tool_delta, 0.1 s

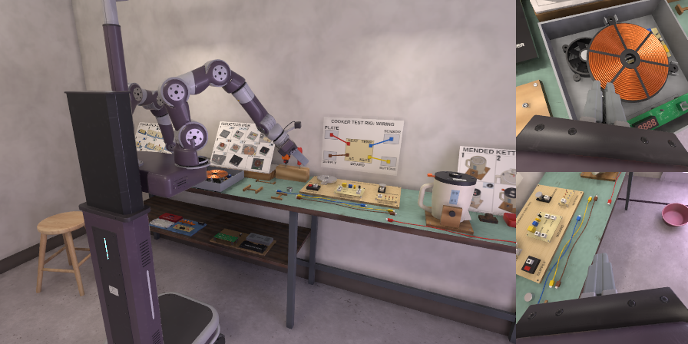R 190 325 1198, 72 70 0, 1 -1 -100, 0. L -348 503 1679, 54 76 36, 56 0 -83, 8. Base. Camera 575, 0 29 96, 100 1 0

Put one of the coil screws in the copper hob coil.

R500500500 L497500504500500500492 B500500500
